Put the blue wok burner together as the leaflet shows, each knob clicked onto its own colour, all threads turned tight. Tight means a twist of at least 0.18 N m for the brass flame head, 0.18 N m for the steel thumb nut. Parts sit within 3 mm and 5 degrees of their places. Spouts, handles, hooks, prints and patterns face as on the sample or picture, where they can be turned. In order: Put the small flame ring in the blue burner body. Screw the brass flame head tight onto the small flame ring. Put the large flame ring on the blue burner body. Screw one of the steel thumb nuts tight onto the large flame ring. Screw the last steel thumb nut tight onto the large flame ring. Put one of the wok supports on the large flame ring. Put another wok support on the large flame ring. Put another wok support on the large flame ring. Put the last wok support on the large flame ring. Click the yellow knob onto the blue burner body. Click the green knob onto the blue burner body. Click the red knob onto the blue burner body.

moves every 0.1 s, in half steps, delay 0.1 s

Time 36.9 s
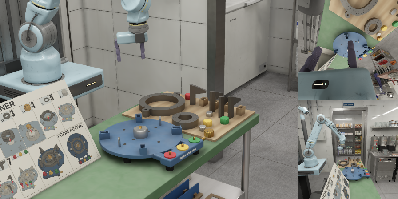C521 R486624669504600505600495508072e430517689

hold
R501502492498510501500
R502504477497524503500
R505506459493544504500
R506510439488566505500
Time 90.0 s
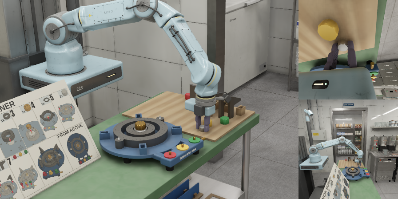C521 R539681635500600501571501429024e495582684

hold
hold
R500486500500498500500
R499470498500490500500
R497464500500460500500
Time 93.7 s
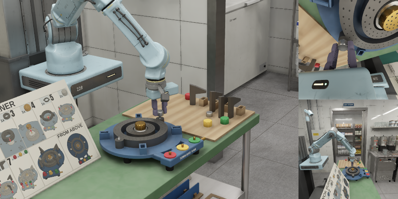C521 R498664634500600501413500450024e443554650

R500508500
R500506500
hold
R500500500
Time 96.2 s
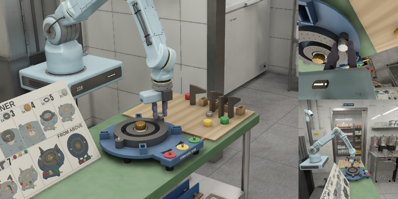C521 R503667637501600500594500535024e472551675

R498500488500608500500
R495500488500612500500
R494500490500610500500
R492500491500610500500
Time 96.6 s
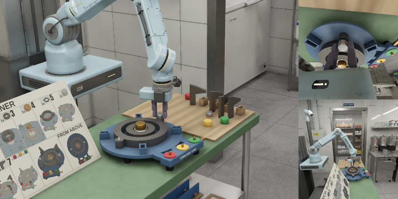C521 R503667634500600500588500453024e479554681

R489500493500610500500
R489500496500610500500
R487500498500610500500
R487500500500610500500
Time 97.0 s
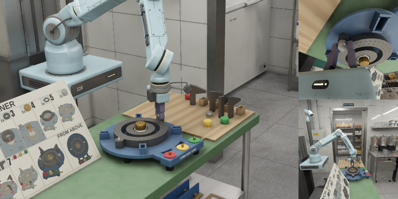C521 R501667633500600500525500403024e485558688

R488500502501610502500
R488500505501608502500
R490500506500610500500
R492500509500612500500
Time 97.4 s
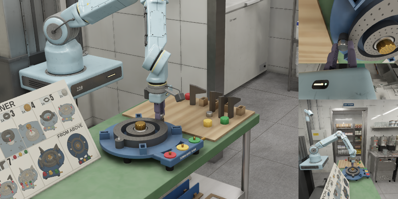C521 R499667633500600501446501416024e492564695

R493500511500610500500
R495500510500594500500
R497500508500576500500
R498500504500544500500
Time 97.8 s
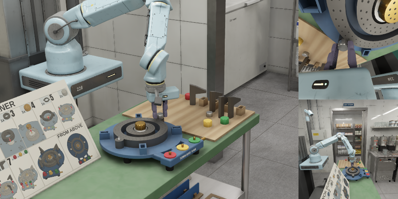C521 R497667635501600501402501478024e498571702

hold
hold
R500500500500500500510
R500500500500500500508
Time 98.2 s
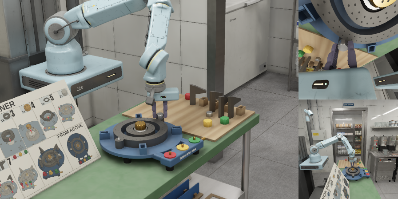C521 R497667636501600501400501498024e499573704

hold
hold
R500500500500496500500
R497500497500472500500
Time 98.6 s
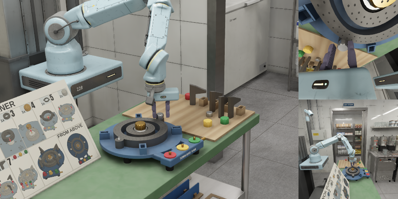C521 R497667636501600501400501498033e499573704

R495500491500442500500
R498500488500414500500
R504500486500400500500
R508500488500394500500
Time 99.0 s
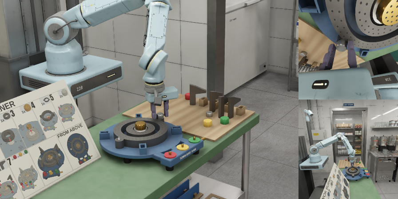C521 R497667634500600501409501459033e496568700

R512500490500390500500
R513500494500390500500
R515498495500390500500
R514498498500392500500
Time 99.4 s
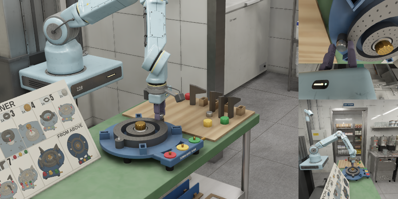C521 R499667632500600500466500406033e490562692

R514500501500394500500
R514500504500394500500
R514500507500390500500
R513500510500390500500
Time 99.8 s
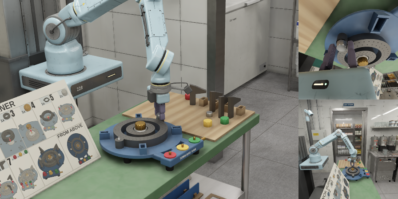C521 R502667632500600500545500411033e484557686

R510500512501390502500
R506500513501394502500
R503500516500394500500
R500500516500392500500
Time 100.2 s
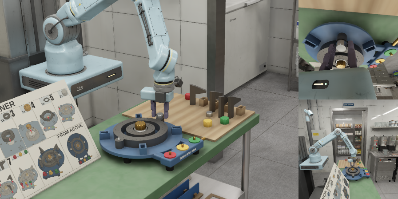C521 R504667635500600500596500472033e478554680

R497498515500392500500
R493500514500394500500
R492500512500392500500
R491500511500392500500
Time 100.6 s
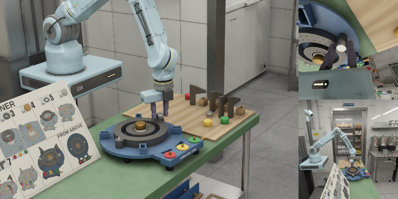C521 R504667638500600500586500550033e471551675

R487500509501390502500
R484500506501392502500
R486500502500394500500
R486500499502394499500
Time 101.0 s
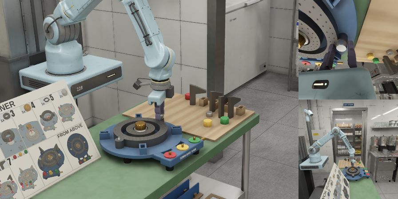C521 R501667640500600500522500598033e464549668

R486500496502394499500
R491500492500408500500
R495500491500428500500
R498502494500458500500
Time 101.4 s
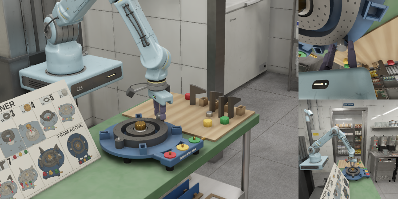C521 R498667639500600500449500586033e456549662

R500502497500486500500
R503500500
hold
R500498500499500498468
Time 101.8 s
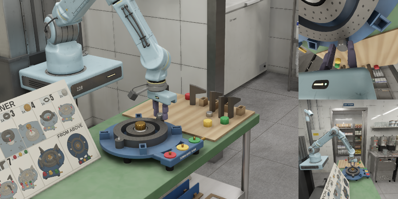C521 R498667638500600500433500575033e455550660

hold
hold
hold
hold
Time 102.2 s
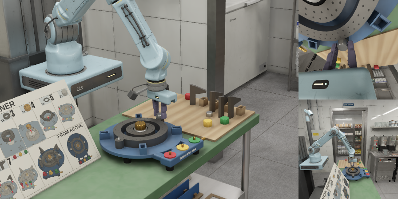C521 R498667638501600500433501575026e455550660

hold
R500500500501506502500
R501502502501530502500
R505502503500558500500
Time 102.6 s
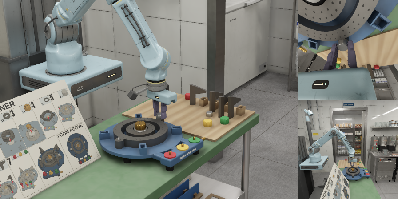C521 R498667638500600500435501576025e455550660

R508502503500584500500
R510502502500602500500
R511502501500606500500
R512502498500610500500
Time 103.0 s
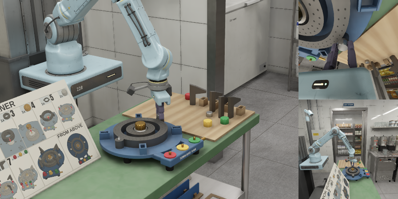C521 R500667639500600500487500599025e460549665

R510502497500608500500
R509502495500608500500
R508502494500610500500
R506502492500608500500
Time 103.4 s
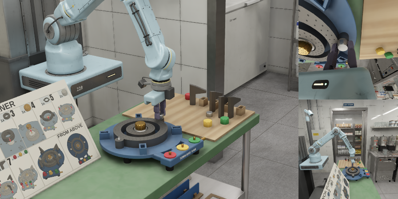C521 R502667638500600500563500577025e468550671

R505502490500608500500
R502502490500606500500
R499502490500608500500
R497502490500610500500
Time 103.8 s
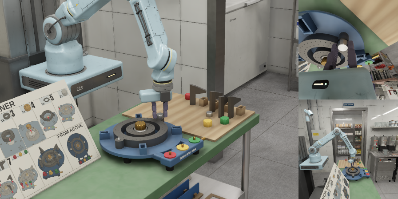C521 R503667636500600500600500508025e474552677

R495502491500608500500
R494502492500608500500
R492502494500606500500
R490502495500606500500
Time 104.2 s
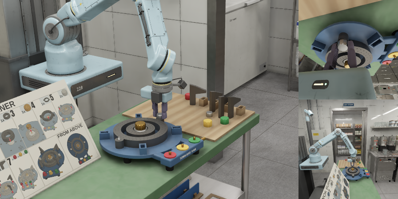C521 R503667633500600500573500432025e481555683

R489502496500608500500
R489502499500610500500
R488502502500610500500
R490502503500608500500
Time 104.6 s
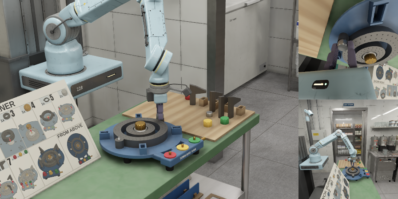C521 R500667633500600501501501400025e487559689

R490502506500608500500
R491502508500608500500
R492502509500610500500
R495502510498606501500
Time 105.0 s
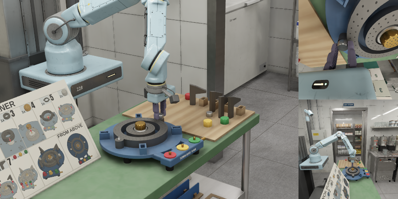C521 R498667634501600501428501431025e493565696

R498502510500594500500
R499502508500574500500
R501502504500542500500
hold
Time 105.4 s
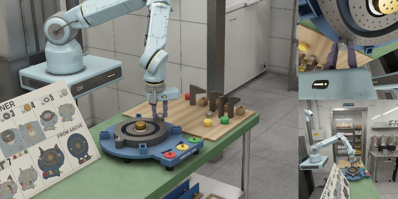C521 R497667635501600500400501492025e498572703

hold
R500502500500498500510
R502502499501498502507
hold
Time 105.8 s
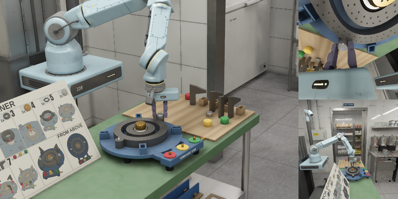C521 R497667636501600500400501499027e499572704

hold
R500502500499494498500
R497500497499470498500
R496500493500442500500
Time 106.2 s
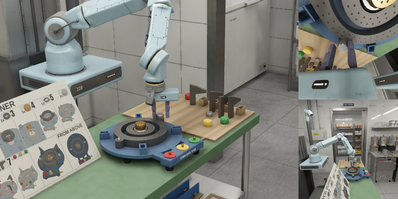C521 R497667635500600500400500497032e499572704

R498500488501418502500
R502500487500402500500
R508500488500394500500
R509500489500394500500
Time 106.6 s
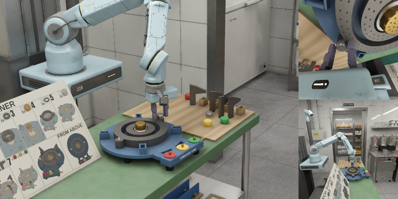C521 R497667633500600500417501444032e495567698

R512500492500394500500
R513498494500394500500
R516500497501394502500
R516502500501394502500
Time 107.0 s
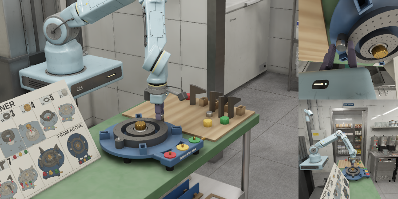C521 R500667632500600500481500402032e489561691

R514500504502394499500
R512498508502396499500
R512498508500394500500
R509500511500396500500
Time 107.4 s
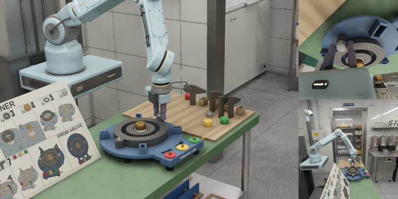C521 R503667632501600501558500419032e482557684

R506500513500396500500
R505500515500394500500
R503502516500396500500
R499500514500394500500
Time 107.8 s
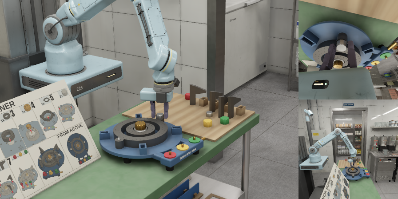C521 R504667635500600500599500484032e477553679

R496500514500396500500
R493500514500396500500
R491500511500396500500
R489498509500394500500
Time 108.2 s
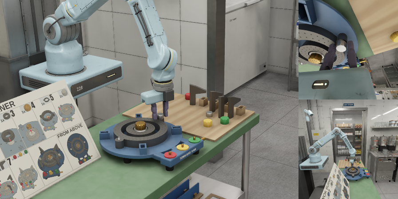C521 R504667638500600500581500558032e470551674

R487500509500394500500
R485500505500394500500
R484500500500396500500
R486500499500392500500
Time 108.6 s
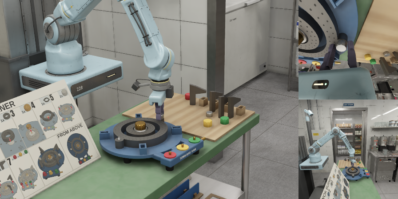C521 R501667640500600500516500599032e463549668

R486500496500396500500
R486502493500396500500
R488502492500396500500
R491500489500396500500
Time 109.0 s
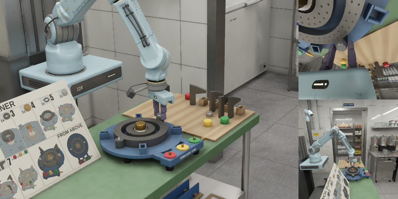C521 R498667639500600500440500580032e455550661

R497500487500410500500
R501500489500430500500
R503500495500460500500
R502500499500486500500
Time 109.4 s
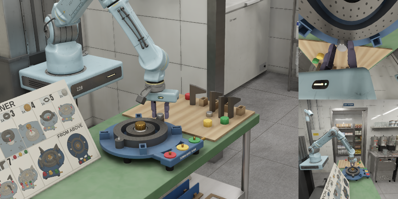C521 R497667636500600500403501525032e449552655

hold
hold
R500500500500502500468
hold
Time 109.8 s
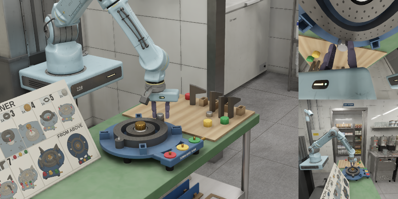C521 R497667636500600500402500519032e449552654

hold
hold
hold
hold
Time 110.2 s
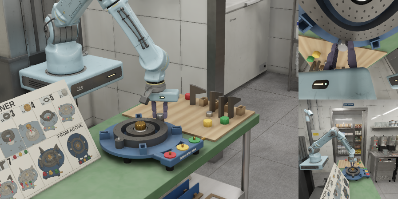C521 R497667636500600500402500520025e449552654

R501500502500514500500
R501500504500542500500
R504500507500570500500
R505500509500590500500
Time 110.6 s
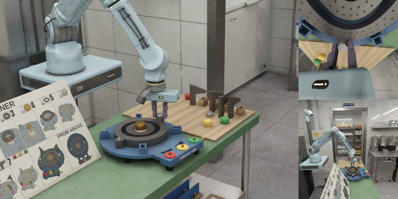C521 R497667637500600500408500540025e450552655

R506500508500602500500
R508500506500604500500
R510500505500606500500
R510500502500604500500
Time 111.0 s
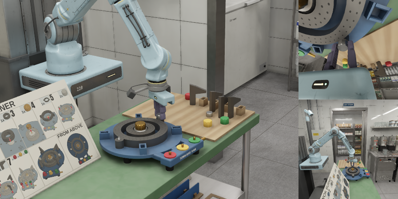C521 R499667638501600500460500592025e456550661

R511500501500604500500
R510500499500604500500
R510500497500606500500
R509500495501606502500
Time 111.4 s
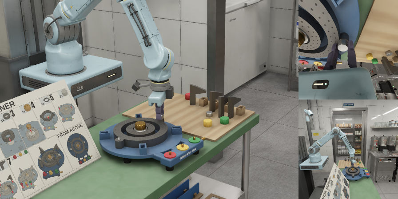C521 R502667638501600500537500593025e464550668

R508500494501606502500
R506500492500604500500
R503500492500604500500e536510533
R502500490500604500500
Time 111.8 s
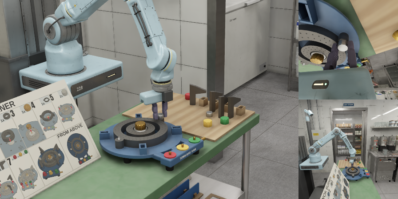C521 R503667637501600500592499539025e470551673

R499500490500606500500
R498500491500604500500
R495500491500604500500
R494500492500602500500
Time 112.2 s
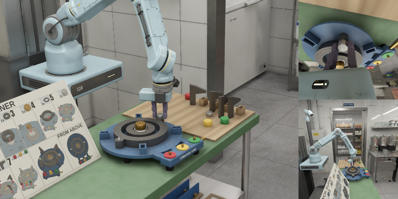C521 R503667634501600500593500462025e478553680

R492500494500604500500
R492500494501604502500
R492500497501602502500
R490500498500592500500
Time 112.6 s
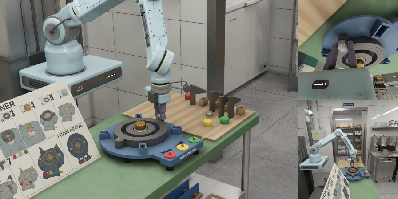C521 R502667633500600501541500409026e484557686

R490500501500576500500
R492500499501562502500
R494500502501550502500
R496500501500538500500
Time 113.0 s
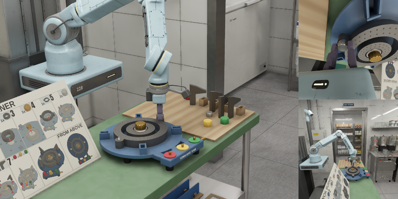C521 R500667632500600501490501401026e488561690

R497502503500526500500
R497502503500512500500
R498502501
hold
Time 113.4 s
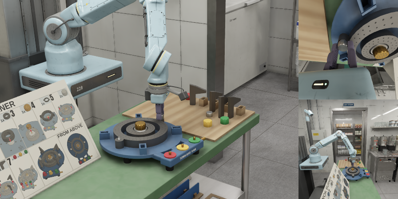C521 R500667633501600501474501403025e490562692

hold
R494502502500544500500
R491502505500586500500
R492502506500598500500
R494502508501588502500
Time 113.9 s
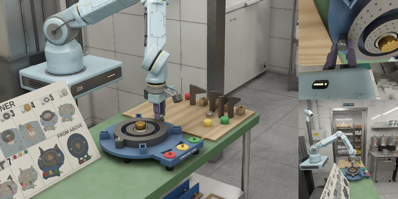C521 R498667633501600500439501421026e492564695

R497500505501554502500
R500500503500522500500
hold
hold
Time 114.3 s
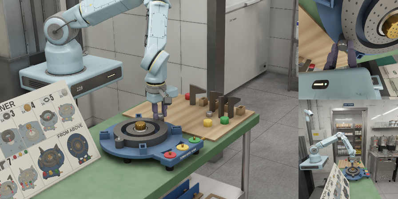C521 R498667634500600500417500444025e495568699

R500500500500502500510
R500500500500502500508
hold
hold
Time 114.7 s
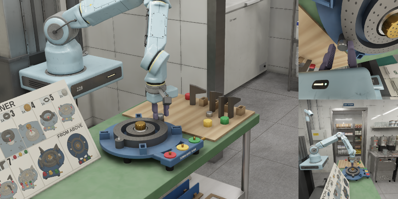C521 R498667634500600500417500444033e495568699

R500498500
R499484498
R501468502502498499500
R523468515503480492500
R549478529505460485500
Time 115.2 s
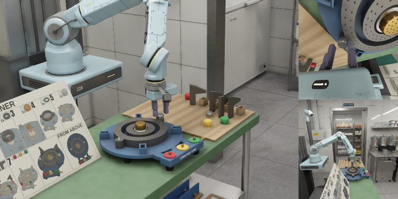C521 R498664634501600501417501444033e494565699

R572488541506446479500
R583496548505440475500
R587502552502436472500
R585506551499436472500
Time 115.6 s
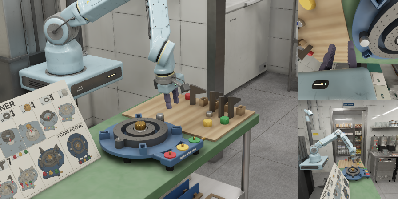C521 R512661642514599507444514418033e490558699

R589508553497436469500
R587514552494438468500
R585518551491438468500
R581526549490440467500
